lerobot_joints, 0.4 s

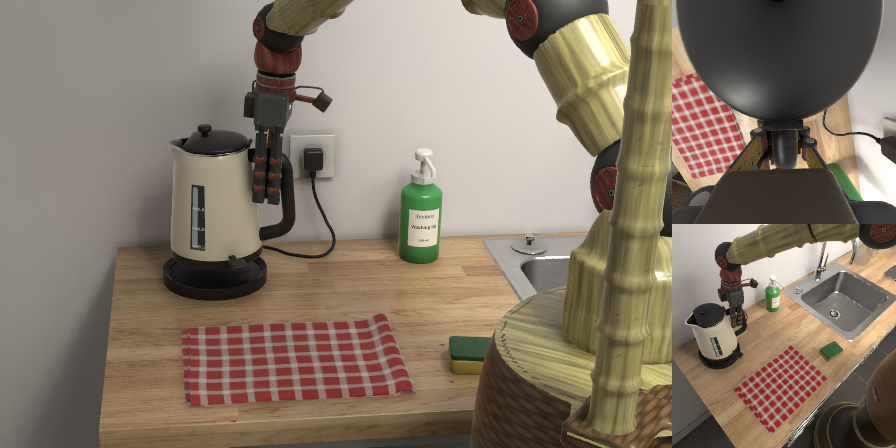R joints 19 47 20 54 4 56 -52, 780 -233 1083, 6 4 -100, 52 -85 -1, 17. Torso joints 409. Camera -362 1112 1746, 55 -74 -38, -80 -60 2
{"j1.pos": 18.6, "j2.pos": 46.5, "j3.pos": 20.4, "j4.pos": 53.8, "j5.pos": 4.2, "j6.pos": 56.4, "j7.pos": -52.3, "grip.pos": 13, "t1.pos": 408.7}

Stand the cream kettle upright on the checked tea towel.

{"j1.pos": 19.0, "j2.pos": 43.6, "j3.pos": 21.2, "j4.pos": 56.1, "j5.pos": 5.7, "j6.pos": 55.5, "j7.pos": -53.5, "grip.pos": 0, "t1.pos": 409.0}
